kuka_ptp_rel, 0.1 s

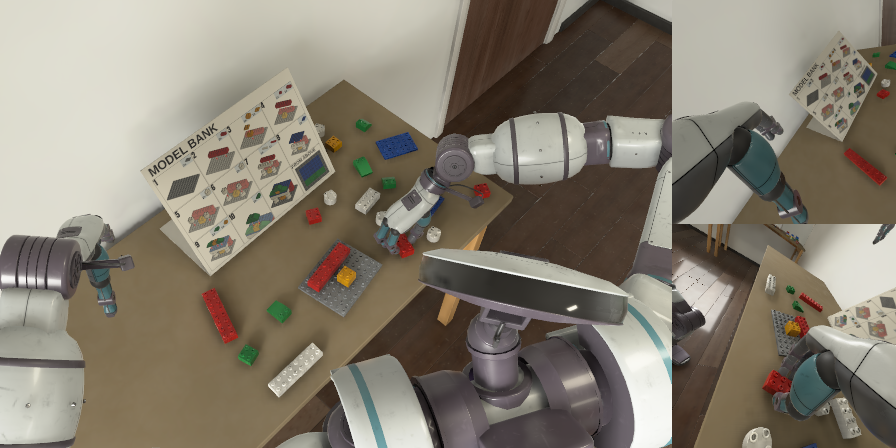R joints 132 48 -109 118 113 -45 -44, 583 -45 25, 0 0 -100, -18 98 0, 26, tips 22 35 153, 30 82 154, 6 81 154. L joints 111 108 -48 122 98 -75 18, 498 552 332, 0 1 -100, -100 0 0, 119, tips 22 14 152, 30 -130 154, 6 -130 154. Torso joints 287. Base. Camera -93 308 1240, 53 -15 -84, -28 -96 0

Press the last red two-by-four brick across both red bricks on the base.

R: PTP_REL {A1 0.07, A2 0.03, A3 0.07, A4 0.02, A5 0.08, A6 -0.10, A7 0.03}
R: GRIP(10.6)
